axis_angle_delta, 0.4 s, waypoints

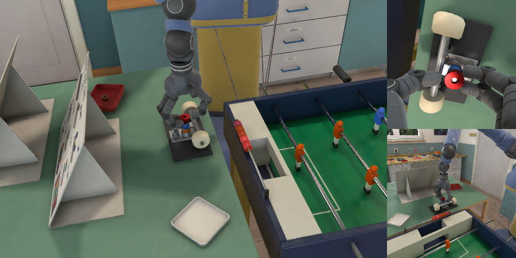R 750 -171 827, 1 0 -100, 42 -91 0, 32, tips 0 -28 158, 15 27 160, -15 27 160. Base. Camera 1699 -80 1576, -77 -6 -64, -2 100 -6

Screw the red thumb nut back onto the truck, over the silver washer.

position: -0.1 -0.1 0.0; rotation: 0.00 -0.01 1.00 32.7; gripper: 3.2; thumb: 0.0 0.0 0.0; index: 0.0 0.0 0.0; middle: 0.0 0.0 0.0
base: 0.0 0.0 0.0
